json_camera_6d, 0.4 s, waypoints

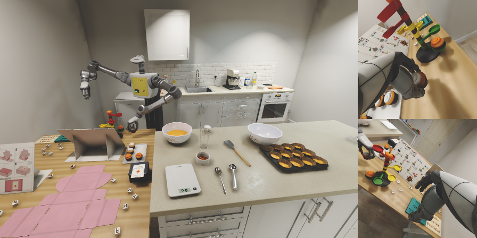R -907 -224 1494, 1 91 41, 20 40 -89, 74, tips 11 6 134, 26 95 135, 7 96 135, -11 44 71. L -445 104 1453, -1 91 41, 93 -15 34, 45, tips 13 -19 134, 26 -80 135, 7 -81 135, -11 -44 66. Base. Camera 779, -1 -91 -41
{"right": {"position": [-0.907, -0.224, 1.494], "rotation": [0.980, -0.087, 0.176, 0.197, 0.404, -0.893], "gripper": 0.074, "thumb": [0.011, 0.006, 0.134], "index": [0.026, 0.095, 0.135], "middle": [0.007, 0.096, 0.135], "ring": [-0.011, 0.044, 0.071]}, "left": {"position": [-0.445, 0.104, 1.453], "rotation": [-0.366, -0.386, 0.847, 0.930, -0.145, 0.336], "gripper": 0.045, "thumb": [0.013, -0.019, 0.134], "index": [0.026, -0.080, 0.135], "middle": [0.007, -0.081, 0.135], "ring": [-0.011, -0.044, 0.066]}, "base": [0.000, 0.000, 0.000]}

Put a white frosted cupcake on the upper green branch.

{"right": {"position": [-0.907, -0.225, 1.494], "rotation": [0.980, -0.087, 0.177, 0.197, 0.403, -0.894], "gripper": 0.074, "thumb": [0.011, 0.006, 0.134], "index": [0.026, 0.096, 0.135], "middle": [0.007, 0.096, 0.135], "ring": [-0.011, 0.043, 0.071]}, "left": {"position": [-0.505, 0.046, 1.515], "rotation": [-0.139, -0.426, 0.894, 0.990, -0.048, 0.131], "gripper": 0.030, "thumb": [0.013, -0.023, 0.133], "index": [0.025, -0.079, 0.135], "middle": [0.007, -0.079, 0.135], "ring": [-0.011, -0.044, 0.066]}, "base": [0.000, 0.000, 0.000]}
